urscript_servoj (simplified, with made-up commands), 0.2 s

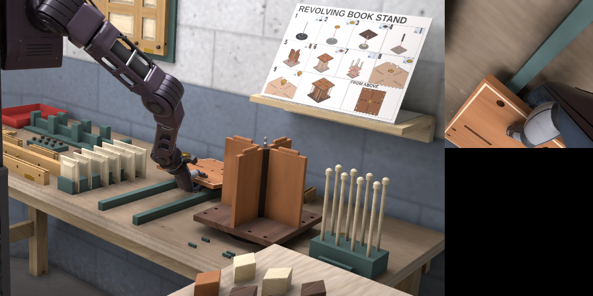R joints 50 23 -112 65 -11 -37 -65, 562 -112 50, 99 12 -11, -11 1 -99, 7, tips 12 30 104, 17 49 104, 3 50 105, -11 50 102, -23 57 92. Torso joints 791. Base. Camera -658 -1596 696, 63 73 -27, 77 -64 6
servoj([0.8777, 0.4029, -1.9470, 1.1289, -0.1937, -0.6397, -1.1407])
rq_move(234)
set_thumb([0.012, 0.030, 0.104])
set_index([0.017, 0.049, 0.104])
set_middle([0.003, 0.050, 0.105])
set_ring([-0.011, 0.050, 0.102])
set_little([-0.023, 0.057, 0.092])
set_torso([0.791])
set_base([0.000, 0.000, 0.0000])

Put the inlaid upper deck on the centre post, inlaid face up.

servoj([0.7997, 0.4301, -1.8615, 1.1429, -0.4867, -0.7021, -0.9809])
rq_move(255)
set_thumb([0.016, 0.058, 0.090])
set_index([0.017, 0.036, 0.099])
set_middle([0.003, 0.042, 0.101])
set_ring([-0.010, 0.044, 0.100])
set_base([0.000, 0.000, -0.0001])
